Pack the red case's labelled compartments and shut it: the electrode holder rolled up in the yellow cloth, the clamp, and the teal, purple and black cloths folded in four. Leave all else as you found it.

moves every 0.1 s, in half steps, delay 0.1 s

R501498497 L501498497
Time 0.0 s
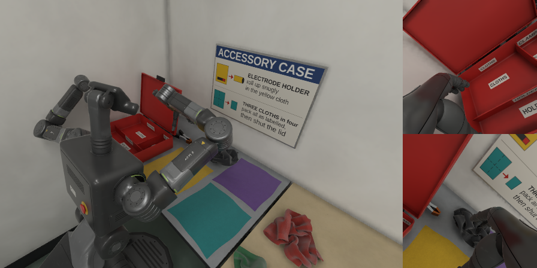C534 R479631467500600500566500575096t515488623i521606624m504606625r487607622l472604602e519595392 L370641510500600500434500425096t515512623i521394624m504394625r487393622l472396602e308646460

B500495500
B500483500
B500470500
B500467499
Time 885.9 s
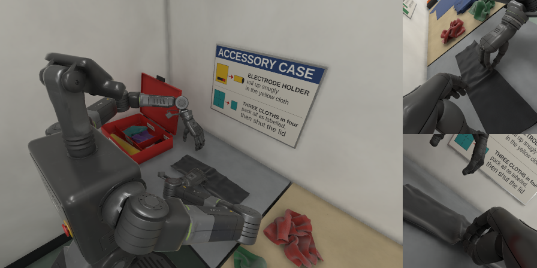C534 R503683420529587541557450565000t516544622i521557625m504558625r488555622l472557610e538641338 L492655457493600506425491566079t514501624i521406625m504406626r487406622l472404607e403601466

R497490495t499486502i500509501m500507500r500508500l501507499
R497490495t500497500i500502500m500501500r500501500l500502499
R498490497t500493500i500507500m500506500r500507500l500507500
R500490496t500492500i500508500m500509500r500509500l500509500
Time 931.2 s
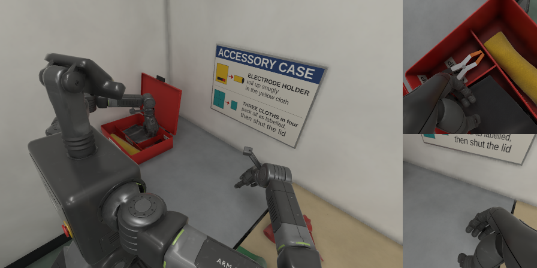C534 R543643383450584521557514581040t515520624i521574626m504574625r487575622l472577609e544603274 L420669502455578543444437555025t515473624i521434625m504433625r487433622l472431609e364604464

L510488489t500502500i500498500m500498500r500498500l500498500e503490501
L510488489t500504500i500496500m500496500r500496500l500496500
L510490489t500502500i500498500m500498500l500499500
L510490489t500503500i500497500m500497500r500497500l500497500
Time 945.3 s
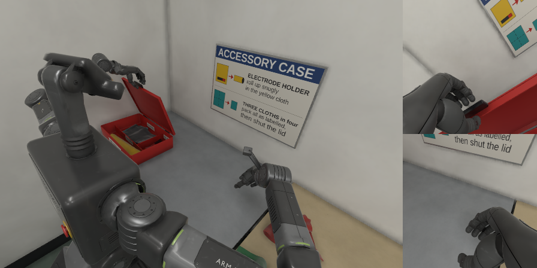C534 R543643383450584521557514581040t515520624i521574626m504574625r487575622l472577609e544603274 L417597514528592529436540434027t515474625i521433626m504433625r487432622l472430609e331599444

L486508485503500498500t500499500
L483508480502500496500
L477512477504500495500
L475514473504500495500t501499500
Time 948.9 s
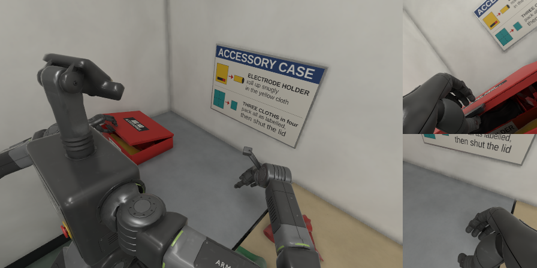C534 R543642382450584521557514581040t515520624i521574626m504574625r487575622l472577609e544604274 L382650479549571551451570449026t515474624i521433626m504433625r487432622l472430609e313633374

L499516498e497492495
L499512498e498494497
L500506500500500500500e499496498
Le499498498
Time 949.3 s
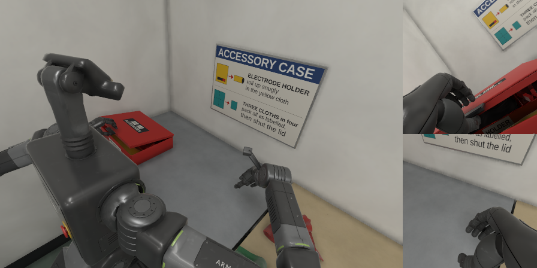C534 R543642382450584521557514581040t515520624i521574626m504574625r487575622l472577609e544604274 L382653478549570551451571449026t515474624i521433626m504433625r487432622l472430609e312631374

hold
hold
hold
L500500500
L500504500498502501500
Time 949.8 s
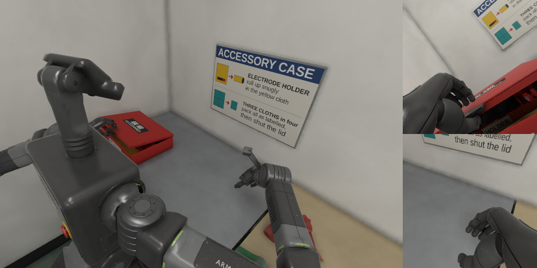C534 R543642382450584521557514581040t515520624i521574626m504574625r487575622l472577609e544604274 L382653478549570551451571449026t515474624i521433626m504433625r487432622l472430609e312631373

L500508500498504501500t500498500
L502510499498504501500
L502510499498504501500
L500510500t500499500i500498500m500498500r500498500l500499500
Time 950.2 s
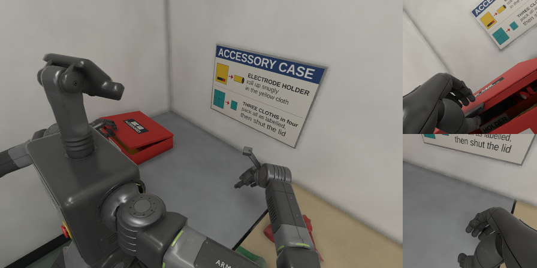C534 R543642382450584521557514581040t515520624i521574626m504574625r487575622l472577609e544604274 L382655478550571549450570450026t515474625i521433626m504433625r487432622l472430609e313632374

L501510502498502501500t500500499l500498500
L503510501499504503500
L504510502499504503500
L502510503t500502500i500498500m500498500r500498500l500498500e498496508
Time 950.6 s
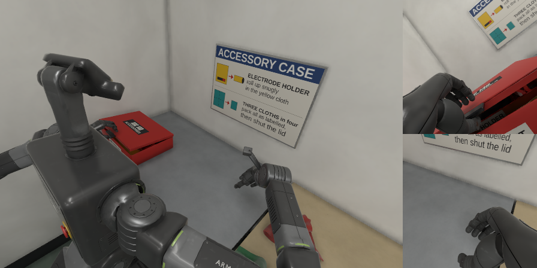C534 R543642382450584521557514581040t515520624i521574626m504574625r487575622l472577609e544604274 L382658478551572548448570451030t515476624i521431626m504431625r487430622l472428609e313634374

L501510502498502501500t500502500e497494507
L501510502497504502500t500502500i500498500m500498500r500497500l500498500e497496507
L504510502t500502500i500497500m500497500r500497500l500497500
L505510504499504503500t500502500l500498500
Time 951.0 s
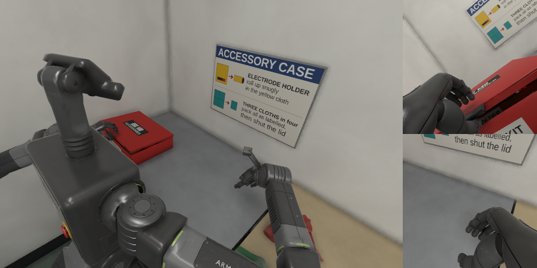C534 R543643382450584521557514581040t515520624i521574626m504574625r487575622l472577609e544604274 L382660478551573546446569451035t515479624i521429626m504429625r487428622l472426609e313634375

L504510502499504503500
L503512501497504502500
L501512502497504502500
L501510502t500499500
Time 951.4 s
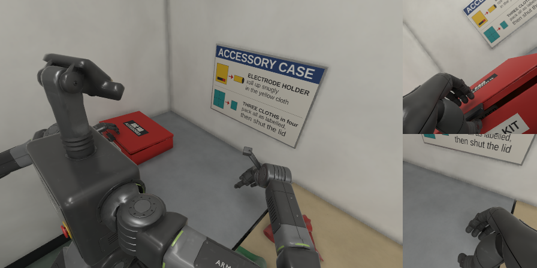C534 R543642382450584521557514581040t515520624i521574626m504574625r487575622l472577609e544604274 L382663478551574544444567452039t515481624i521427626m504426625r487426622l472424609e313634377

L501508502
L501508502
L501508502
L501508502
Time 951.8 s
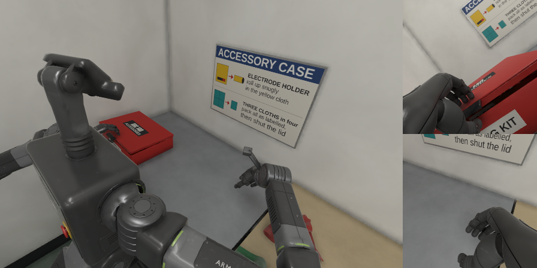C534 R543642382450584521557514581040t515520624i521574626m504574625r487575622l472577609e544604274 L382664478551574543443567452039t515480624i521426626m504426625r487426622l472424609e313635377

L501510502m500501500
L501512502
L501512502i500501500
L501500502500500500500m500503500
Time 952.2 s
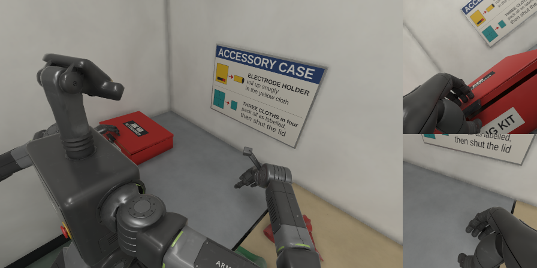C534 R543642382450584521557513581040t515520624i521574626m504574625r487575622l472577609e544604274 L382666478551574544444567452040t515480624i521426626m504425625r487426622l472424609e314637377

hold
Lm500503500
hold
hold
hold
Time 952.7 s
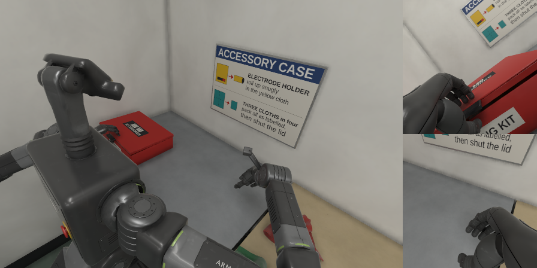C534 R543643382450584521557514581040t515520624i521574626m504574625r487575622l472577609e544604274 L382665478551574544444568452038t515480624i521427626m504427626r487426622l472424609e314637377

hold
L504502502498500501500
L504504502
L501506502
L501508502m501501500
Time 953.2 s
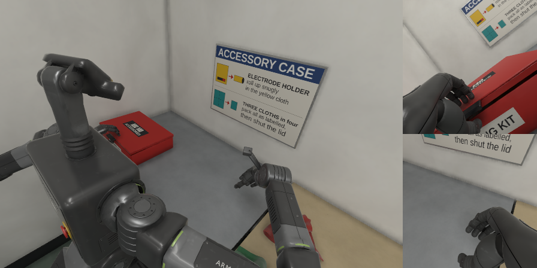C534 R543642382450584521557513581040t515520624i521574626m504574625r487575622l472577609e544604274 L382665478551574544443567452038t515480624i521427626m504426625r487426622l472424609e314637377

L501510502
L502512503
L504512502m500503500
L503512501
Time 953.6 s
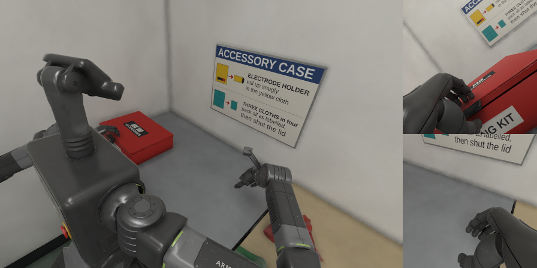C534 R543642382450584521557514581040t515520624i521574626m504574625r487575622l472577609e544604274 L382667478551574544444568452039t515480624i521427626m504426625r487426622l472424609e315638377

L501512502
L501512502
L502512503
L502514503i500501499m500505499
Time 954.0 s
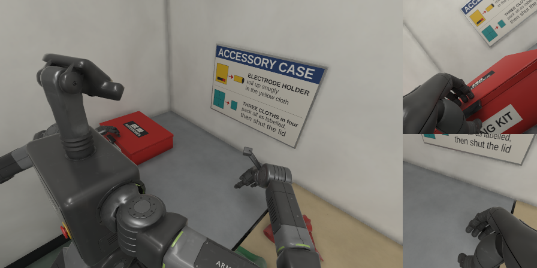C534 R543642382450584521557513581040t515520624i521574626m504574625r487575622l472577609e545604275 L382667478552573544444568453039t515480624i521426626m504425625r487426622l472424609e315639377

L502516503
L502518503
L502520503i500502500m500506500
L502522503m500507501
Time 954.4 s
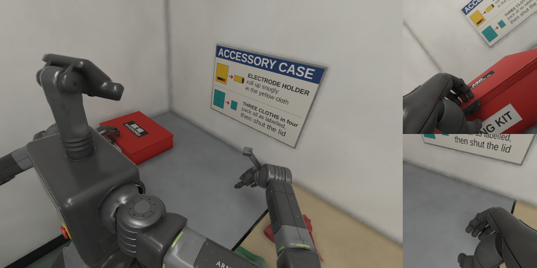C534 R543643382450584521557513581040t515520624i521574626m504574625r487575622l472577609e545604275 L382667478552573545444569453040t515480624i521425625m504424624r487426622l472424609e316640376

L502524503m500508501
L502526503i500503500
Li500504500m501510500
L501502506497500502500i500505500m501512500
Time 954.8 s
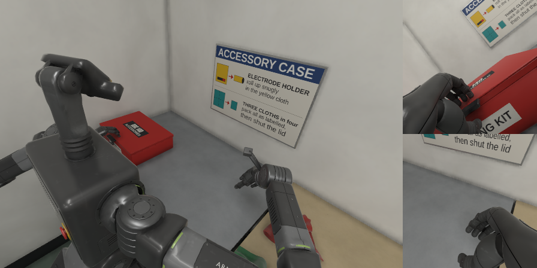C534 R543643382450584521557513581040t515520624i521574626m504574625r487575622l472577609e545604275 L382668477552572546445569454042t515480624i521424625m504422626r487426622l472424609e317641376

hold
L503504505m501512498
Li500502500
Lm500509498
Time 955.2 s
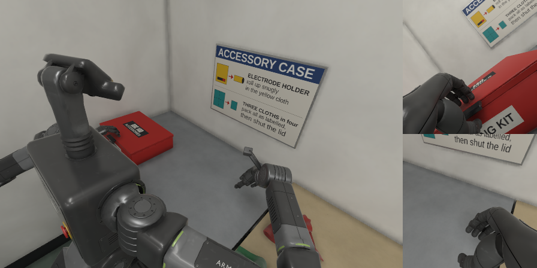C534 R543643382450584521557514581040t515520624i521574626m504574625r487575622l472577609e545604274 L383667478552572545445569454037t515480624i521428625m504427626r487426622l472424609e316640376

hold
L500506500493502504500t500503500i500497500m500506498r500497500l500497500
L500504500m500505498
L500500500493502504500t500504500i500495500m500504498r500497500l500496500
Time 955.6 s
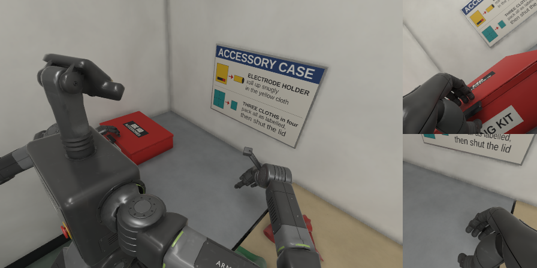C534 R543643382450584521557514581040t515520624i521574626m504574625r487575622l472577609e544604274 L382667478552574544443568453039t515481624i521427626m504426626r487424622l472423609e315639377

L499498498493502504500t500505500i500494500m500501498r500496500l500495500
L495496496t500503500i500496500l500497500
L495496496497500502500t500506500i500493500m500494499r500493500l500494500
L495494496498500504500t500502500i500497500m500494500r500498500l500498500
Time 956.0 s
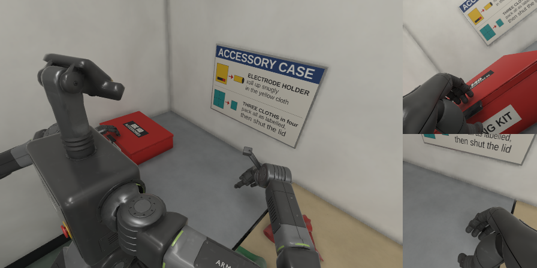C534 R543642382450584521557514581040t515520624i521574626m504574625r487575622l472577609e544604274 L382666477551576541442565451047t515486624i521421626m504427624r487420622l472418609e313635378

L498494497498500504500t500507500i500493500m500488501r500493500l500494500
L498494497498500504500t500502500i500498500m500494501r500498500l500499500
L498492497498500504500t500507500i500494500m500491501r500494500l500495499
L498492497497498502500t500503500i500498500m500497500r500498500l500498499
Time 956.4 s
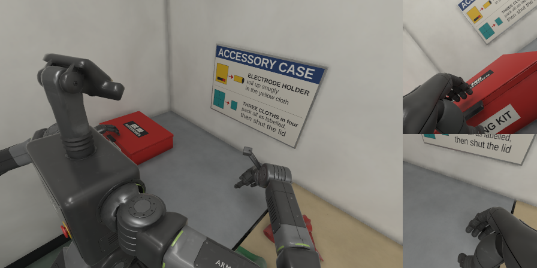C534 R543642382450584521557514581040t515520624i521574626m504574625r487575622l472577609e544604274 L380665476548578539440562450061t515491624i521415626m504415625r487414622l472413609e312631377

L498492497497498502500t500506500i500495500m500494500r500495499l500495498
L498492497498500504500t500503500m500497500l500498500
L498492497498500504500t500505500i500495500m500495500r501495500l500496499
L499492498498498504500i500496500l500497499
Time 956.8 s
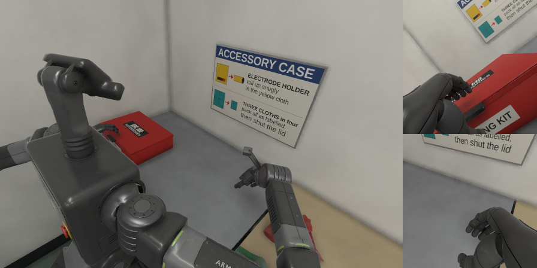C534 R543642382450584521557514581040t515520624i521574626m504574625r487575622l472577609e544604274 L380664475547580538439560448071t515496624i521410626m504410625r487409621l472408608e311628377

L499492498498498504500t500504500i500496500m500496500r500496500l500497499
L499484498494498506500t500504500i500496500m500496500r500496500l500497499
L499470498491498508500t500505500i500496500m500495500r500496500l500495498
L502458499490498511500t500504500i500496500m500496500r500496500l500496498
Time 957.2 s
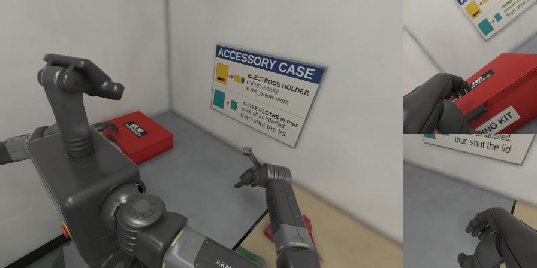C534 R543642382450584521557514581040t515520624i521574626m504574625r487575622l472577609e544604274 L379660474543583536438555445083t515502624i521404626m504404625r488404622l472404607e308618379

L504454500489496513500t500505500i500496500m500495500r500495500l500496498
L504454500489496513500i500496500m500496500l499496498
L507454500488496512500t501504500i500496500m500496500r500496500l499495498
L507452500490496511500t501503499i500497499m500496500r500497500l499495498
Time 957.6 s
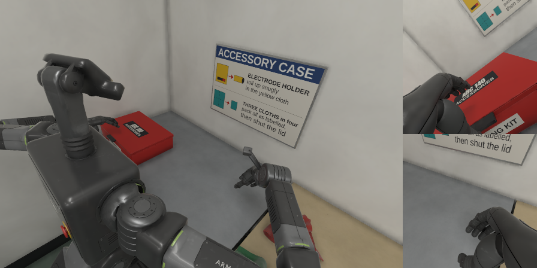C534 R543642382450584521557514581040t515520624i521574626m504574625r487575622l472577609e544604274 L379652474535589531435546440093t514507624i521398626m504399625r488399622l472401605e306601383

L510452501490498511500
L510452501490498511500t500501500i500497499r500498500l500498499e521402520
L511454503488496512500e526406519
L511454503488496512500t500501500i500495499m500498500r500498500l500498499e529414513
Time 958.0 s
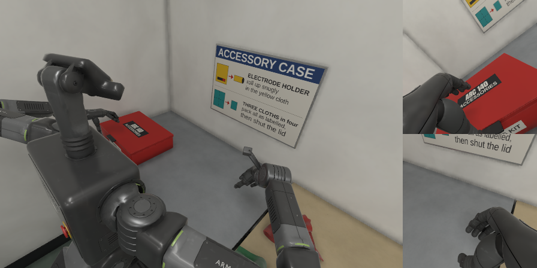C534 R543642382450584521557514581040t515520624i521574626m504574625r487575622l472577609e544604274 L380642473527593524433536435096t515510624i521399626m504396625r487396622l472398604e309580388

L510452501490496511500e532426506
L510456501491498508500t500502499l500499499e527442502
L507466500492498507500r500499500e517466501
L505474501494498506500i500499500e512478500
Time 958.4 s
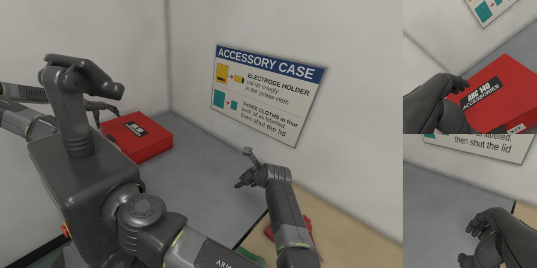C534 R543643382450584521557514581040t515520624i521574626m504574625r487575622l472577609e544604274 L382633473520596518432526431096t515511623i521395624m504394625r487394622l472397603e315564390

L505476501496498505500e511482498
L504480502496498505500e509486499
Le504494500
hold
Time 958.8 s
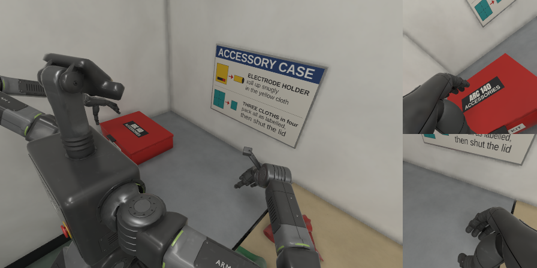C534 R543642382450584521557514581040t515520624i521574626m504574625r487575622l472577609e544604274 L383629473516598515432521430096t515512623i521394624m504394625r487393622l473399604e317560390

hold
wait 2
L504500502
hold
hold
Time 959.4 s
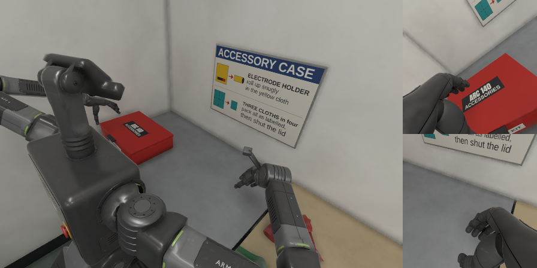C534 R543642382450584521557514581040t515520624i521574626m504574625r487575622l472577609e544604274 L383629473516598515432522430096t515512623i521394624m504394625r487393622l473399604e318560390

hold
hold
hold
hold
